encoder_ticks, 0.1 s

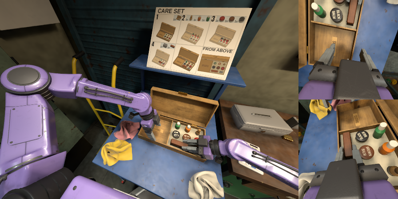R joints 97 74 59 128 -41 -34 -59, 389 -105 866, 8 82 -57, 100 -9 0, 27. L joints 129 39 51 123 -43 -57 -18, 398 63 918, -3 -34 -94, -100 9 0, 80. Torso joints 691. Base. Camera 129 22 1411, 70 20 -69, 27 -96 0
3156,2891,2718,3505,1586,1662,1372,27,3512,2497,2633,3443,1558,1404,1843,80,691,0,0,2048

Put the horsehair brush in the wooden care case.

3151,2889,2718,3502,1587,1666,1365,0,3511,2496,2633,3441,1559,1403,1843,80,691,0,0,2048
